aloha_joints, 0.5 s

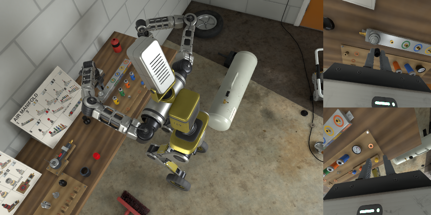R joints 137 73 -125 113 -74 95 -124, 370 -346 958, 0 0 -100, -33 -94 0, 33. L joints 111 6 -111 66 117 -82 54, 512 13 929, 0 0 -100, 0 -100 0, 17. Torso joints 315. Base. Camera -395 591 2234, 32 -40 -86, -88 -46 -12
[1.936, 0.106, -1.945, 1.157, 2.043, -1.433, 0.949, 0.15, 2.393, 1.275, -2.178, 1.974, -1.297, 1.656, -2.160, 0.30, 0.315, 0.000, 0.000, 0.000]

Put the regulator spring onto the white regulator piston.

[1.901, 0.111, -1.952, 1.089, 2.020, -1.437, 0.886, 0.00, 2.393, 1.274, -2.178, 1.973, -1.296, 1.656, -2.160, 0.30, 0.315, 0.000, 0.000, 0.000]
